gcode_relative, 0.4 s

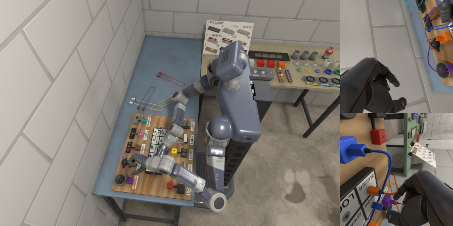R 409 238 100, 73 15 -67, -21 98 0, 13, tips 15 27 125, 15 66 125, 6 44 74, -10 40 66, -21 39 60. L 488 363 255, 63 39 -67, -52 86 1, 13, tips 15 -27 124, 15 -66 125, 6 -44 74, -10 -40 66, -21 -39 59. Base. Camera 244 777 1289, 7 -61 -79, -99 -12 0

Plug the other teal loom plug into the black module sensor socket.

T1 G91 G1 X18.0 Y2.7 Z-14.4 A0.0 B0.0 C0.0 S1.5
T1 M100 (thumb) 0.1 5.1 -1.6
T1 M100 (index) 0.4 -4.8 0.0
T2 G91 G1 X0.0 Y0.0 Z0.0 A0.0 B0.0 C0.0 S12.7
